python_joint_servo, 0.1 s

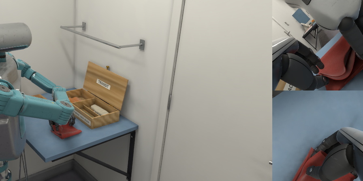R joints 70 -17 -93 74 68 -76 -21, 312 162 832, 16 -37 -91, -35 84 -40, 16, tips 15 32 124, 21 63 125, 4 63 125. L joints 30 69 -58 109 128 -25 -81, 395 208 832, 16 -37 -92, -36 84 -40, 17, tips 15 -32 124, 21 -63 126, 4 -63 125. Torso joints 304. Base. Camera 191 -1362 1675, 34 87 -36, 94 -33 9
right.servo_j([1.229, -0.291, -1.619, 1.298, 1.189, -1.321, -0.373])
right.gripper.move(0.016)
right.move_thumb(0.015, 0.032, 0.124)
right.move_index(0.021, 0.063, 0.125)
right.move_middle(0.004, 0.063, 0.125)
left.servo_j([0.530, 1.211, -1.007, 1.903, 2.233, -0.443, -1.421])
left.gripper.move(0.017)
left.move_thumb(0.015, -0.032, 0.124)
left.move_index(0.021, -0.063, 0.126)
left.move_middle(0.004, -0.063, 0.125)
torso.move(0.304)
base.move(0.000, 0.000, 0.000)

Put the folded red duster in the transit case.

right.move_thumb(0.015, 0.031, 0.124)
right.move_middle(0.004, 0.062, 0.126)
left.move_thumb(0.016, -0.030, 0.125)
left.move_index(0.021, -0.063, 0.125)
